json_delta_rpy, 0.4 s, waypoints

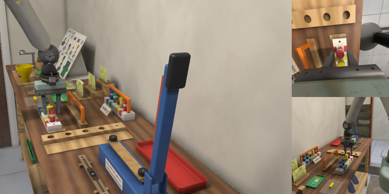R 400 -96 77, 0 0 -100, -100 0 0, 41. Base. Camera 191 -1245 537, 45 83 -33, 88 -47 5

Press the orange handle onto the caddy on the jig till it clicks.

{"arm": {"position": {"x": 11.9, "y": 4.2, "z": 27.2}}}
